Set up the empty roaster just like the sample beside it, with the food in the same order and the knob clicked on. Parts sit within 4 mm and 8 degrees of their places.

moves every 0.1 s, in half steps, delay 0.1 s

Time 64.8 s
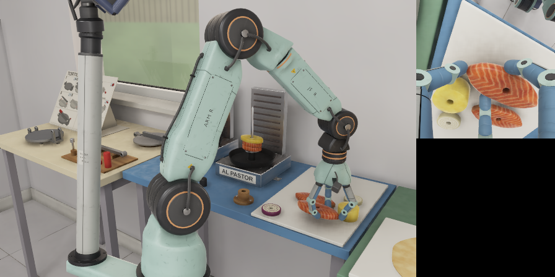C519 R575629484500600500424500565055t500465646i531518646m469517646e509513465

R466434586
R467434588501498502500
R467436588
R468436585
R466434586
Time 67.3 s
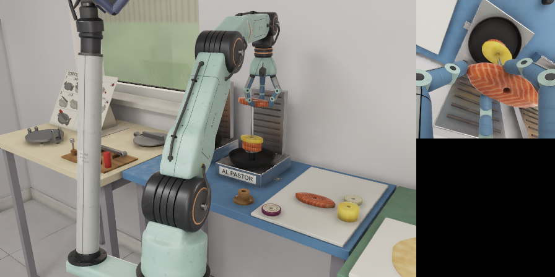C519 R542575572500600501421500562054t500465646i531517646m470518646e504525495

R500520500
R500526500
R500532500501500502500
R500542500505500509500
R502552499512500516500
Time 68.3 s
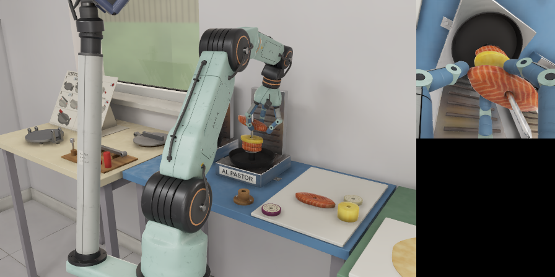C519 R542601572482598513423478560047t500469645i528515645m473515645e508524491

R498534501t500495501i504503501m496503501
R500514500t500493501i509505502m492504502
R500504500t500493501i509505501m492504501
Rt500494500m494504500
Rt500496500i503502500m495503500
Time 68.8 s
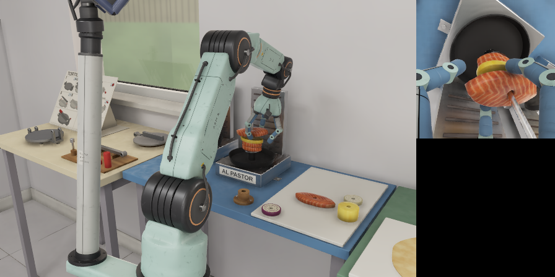C519 R541606572483598513423478560062t500461646i534519646m467519647e508525492

Rm497501500
Ri501501500
hold
hold
hold
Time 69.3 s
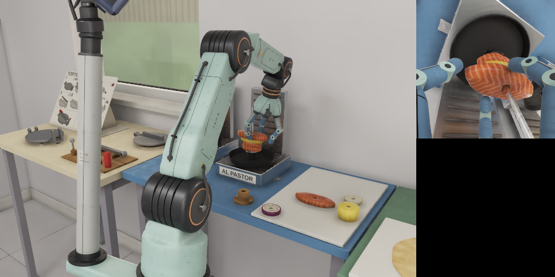C519 R541606572483598513423478560068t500459646i536521646m464521647e508525492

R504478495
R508458486499502498500
R505462450496506498500
R501480415494510494500
R499494392493510493500
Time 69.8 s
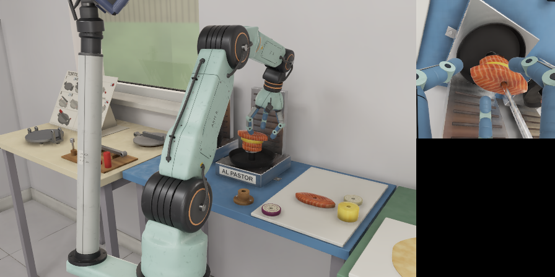C519 R542599565484598512424480562068t500459646i537521646m464521647e507522488

R496504387491510494500
R496520390492510495500
R496534394491510494500
R496546399491512494500
R497554403491512494500
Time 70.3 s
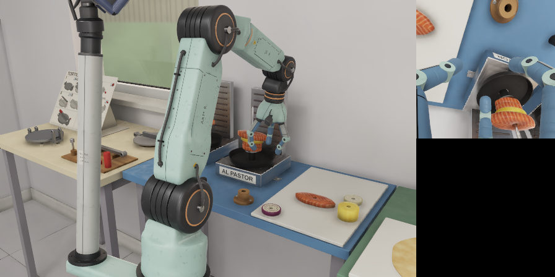C519 R542604536492599508430489571068t500459646i537521646m464521647e497511470

R495560404491510494500
R496560409494510494500
R496560409494510494500
R495556412493510493500
R496544429494508494500
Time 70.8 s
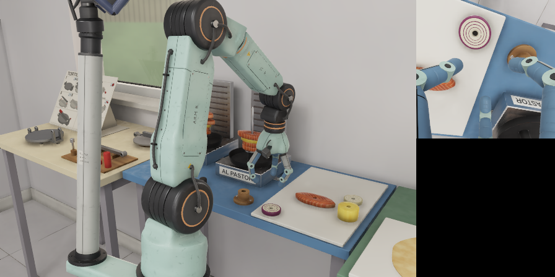C519 R541620510497600503437496578068t500459646i537521646m464521647e491507461

R497532450495506496500
R499516475
hold
R500500500
hold
R500502500
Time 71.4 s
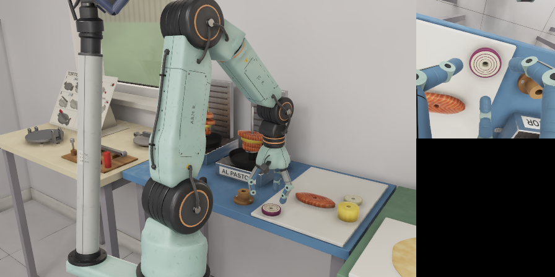C519 R540626501500600500440500580068t500459646i537521646m463521647e489507460

R500514500
R500526500
R501536502
R500540500t500504500i496498500m504498500
R500532500
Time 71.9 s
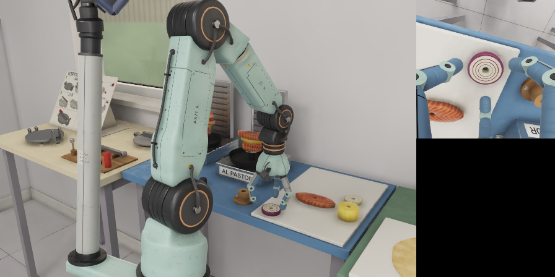C519 R540632501500600500440500580068t500459646i537521646m464521647e492508462

R500522500t500504500i496498500m504498500
R500512500t500504500i496498500m504498500
R500506500t500504500i496498500m504498500
R500502500t500504500i496498500m504498500
Rt500502500
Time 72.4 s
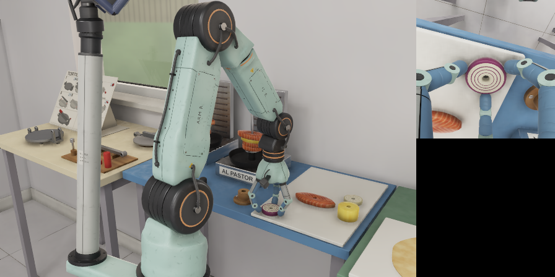C519 R540636501500600500440500580054t500465646i531518646m470517647e495509465

Rt500505499i493496498m507496498
Rt500508498i489494497m511494497
R500498500
R499480503m510494497
R499458510
R496440535
R496430561
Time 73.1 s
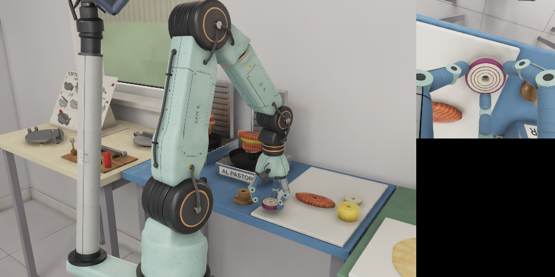C519 R540630503500600500440500580051t500467646i529517646m471516646e493508463

R495426576
R494428579
R494428579
R494426579
R495424580
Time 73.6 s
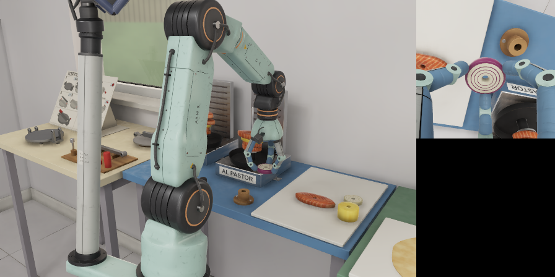C519 R539608525501600500440500580051t500467646i529517646m471516646e491508463

R494428579
R493428580
R494428579
R494426579
R496428578
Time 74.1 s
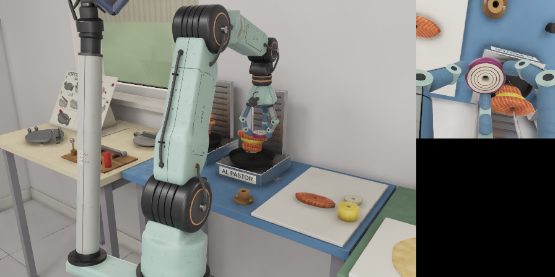C519 R537590545501600500440501580051t500467646i529517646m471516646e494510470

R495432580501498502500i491494497m510495497
R495438583
R495456590
R492476594
R494496579
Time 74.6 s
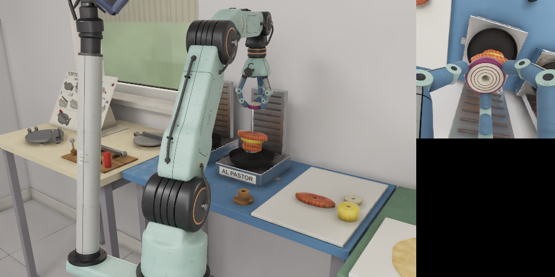C519 R536574567500600500440500580051t500467646i529516646m471516646e500518487

R497508556
R499508529
hold
hold
hold
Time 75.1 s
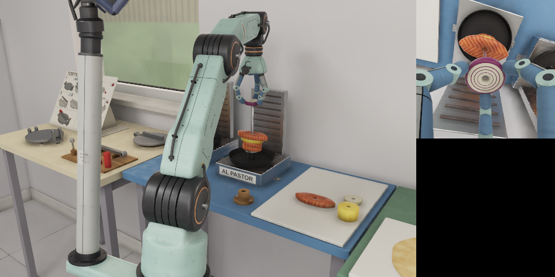C519 R535575578500600500440500580051t500467646i529516646m471516646e503527499

R500512500
R500522500
R500528500
R500532500
R500548500
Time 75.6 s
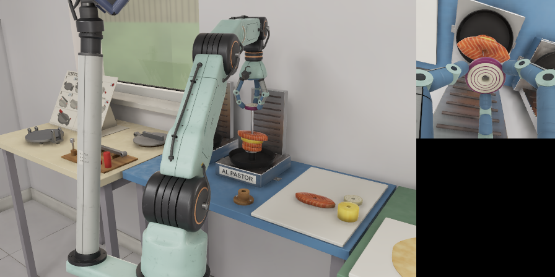C519 R535579578500600500439500580051t500467646i529516646m471516646e502527498

R500566500
R500574500
R500570500t500506498i493496498m507496498
R500554500t500502499i498499499m502499499
R500536500t500499500i501501500m499501500
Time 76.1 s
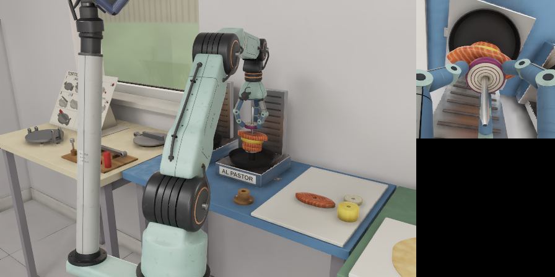C519 R535598578500600500439500580051t500466646i530516646m471516646e503526498

R500516500t500497500i503502500m497502500
R500506500t500495500i504502500m496502500
hold
hold
R500500500i501501500m498501500
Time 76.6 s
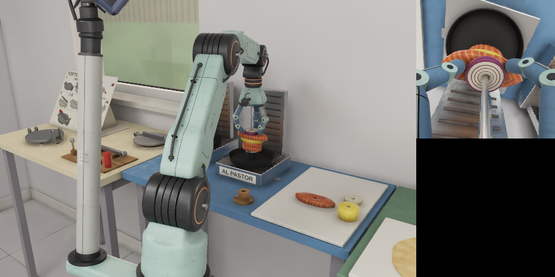C519 R535600578500600500439500580062t500461646i534519646m466519646e503527498

Rm499501500
R502498499t500494500i505504500m494504500
R502480499500502500500t500491500i507505500m492505500
R505462492m493504500
R521468461500504500500
R541482430500506500500
R554496413500508500500
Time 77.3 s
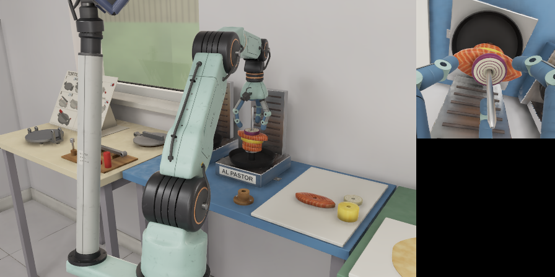C519 R537595574500600500441500581079t500452646i540524646m459524647e503524495

R555506410498508501500
R551518412497508499500
R553530414499508498500
R552542416500508500500
R548550421500508500500
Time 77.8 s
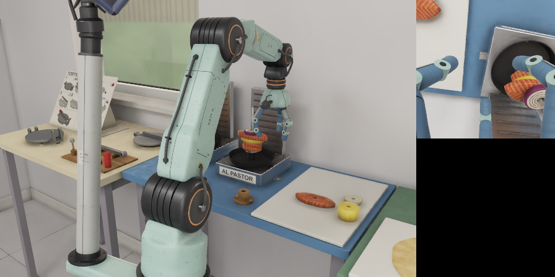C519 R552599548500600501447499585080t500452646i541524646m459524646e503516479

R546556422499508498500
R546558422497508499500
R547556424497508499500
R546556427499508498500
R544556426499508498500
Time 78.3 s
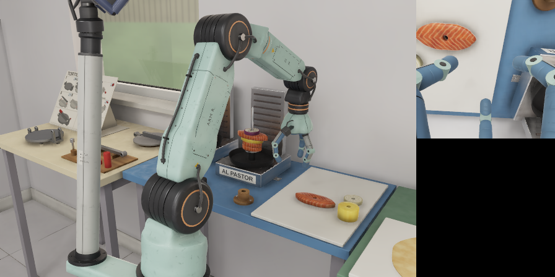C519 R564613529499600500453500588080t500452646i541524646m459524646e506515476

R542554427499508498500
R534542444
R522528463500504500500
R512516481
hold
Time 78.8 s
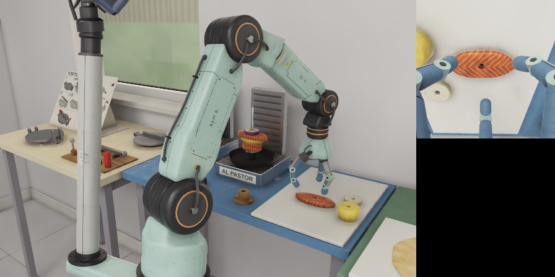C519 R573625513499600500458499591080t500452646i541524646m459524646e512516474

R500500500499500498500
hold
hold
R500512500
R500528500500502500500
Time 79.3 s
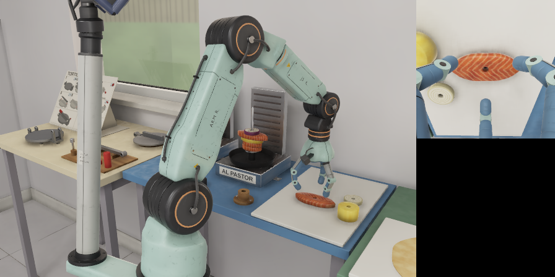C519 R574626512500600500459500591080t500452646i541524646m459524646e512517474

R500538500500504500500
R498540501500504500500t500506500i496497500m505497500
R498532501t500511500m509495500
R500522500t500505500i496497500m504497500
R500512500t500504500i496498500m504497500
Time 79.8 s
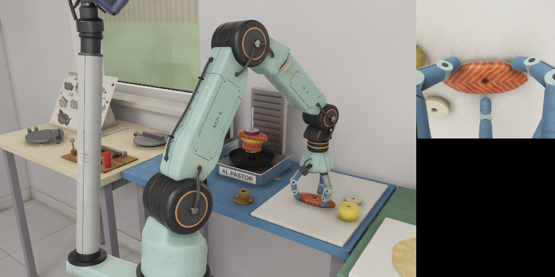C519 R574635512500600500461500592071t500457646i539522646m462522647e515519476

R500506500t500498500i496498500m499500500
Rt500501500i498500500m502499500
Rt500504499i495497499m506497499
Rt500509499i491495498m511494498
Rt500509498i489494497m512493497
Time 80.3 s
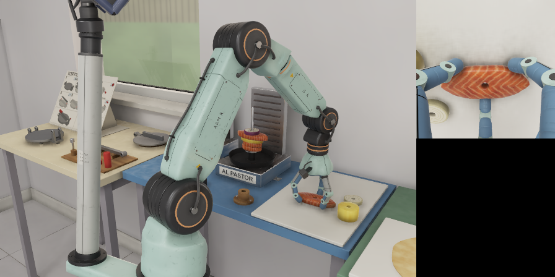C519 R574636512500600500461500592066t500460646i536520646m464520647e516520477

R500496500i490495498
R498478504i491497499m512493497
R495456510t500506499i492498499
R482434528i492499499
R470418547
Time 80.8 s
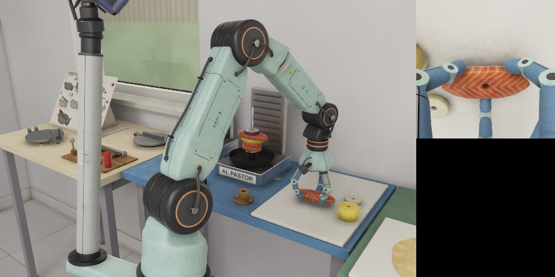C519 R573632513500600500461500592060t500463646i533517646m465520646e514518476

R463414558
R462416561
R462416561
R461414559
R461414559
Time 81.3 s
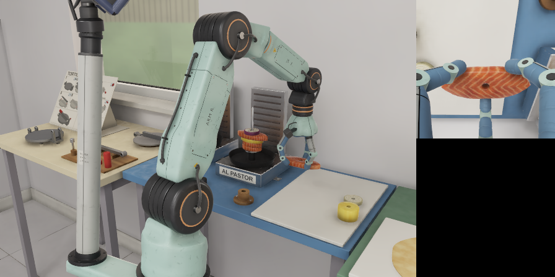C519 R564609528501600500461500592060t500463646i533518646m465520646e505514474

R462416561
R462414561i492499498m512492497
R462416561501502502500
R461416562
R459422563
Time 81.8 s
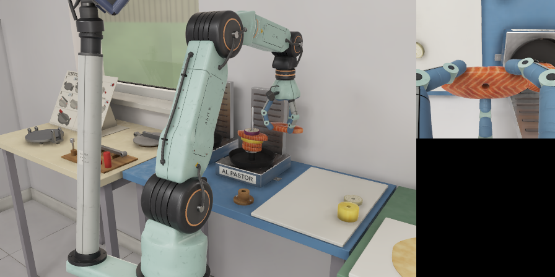C519 R554586544501600500462500592060t500463646i532518646m465520646e501514476

R454440573
R450464583
R444490588
R443508587
R454512571
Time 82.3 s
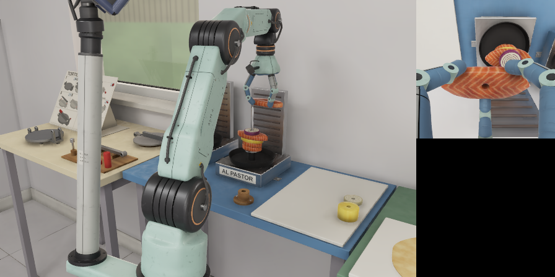C519 R541573564501600500462500593060t500463646i532518646m465519646e502520488

R470510547i492500499m512493497
R486504523501500502500
hold
R500500500
hold
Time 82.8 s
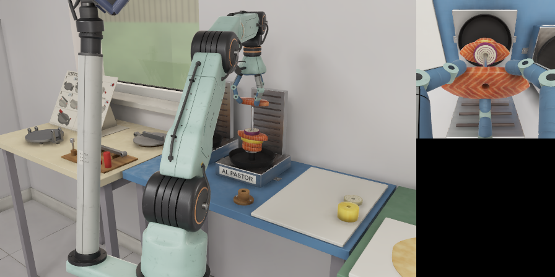C519 R533574576500600500462500593060t500463646i532519646m465519646e502525496

hold
R500504500500496500500
R501512497500494500500
R501518497500496500500
R499526498
